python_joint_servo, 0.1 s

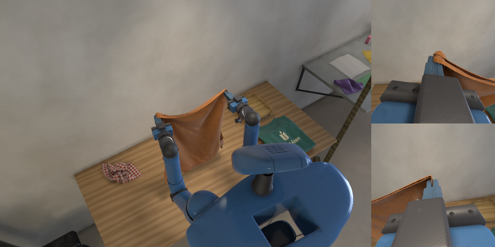R joints 1 40 134 6 -88 -1, 634 -201 1541, 99 9 -7, 9 -100 0, 3. L joints 1 40 134 6 -88 -1, 635 200 1541, 99 -9 -7, -9 -100 0, 2. Torso joints 837. Base. Camera -386 465 2741, 59 -24 -77, -42 -91 -3
right.servo_j([0.012, 0.694, 2.340, 0.103, -1.532, -0.015])
right.gripper.move(0.003)
left.servo_j([0.017, 0.697, 2.335, 0.105, -1.536, -0.013])
left.gripper.move(0.002)
torso.move(0.837)
base.move(0.000, 0.000, 0.000)

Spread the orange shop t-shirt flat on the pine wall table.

right.servo_j([0.007, 0.694, 2.339, 0.096, -1.531, -0.015])
right.gripper.move(0.000)
left.servo_j([0.023, 0.697, 2.333, 0.111, -1.534, -0.013])
left.gripper.move(0.000)
base.move(-0.011, 0.042, -0.053)
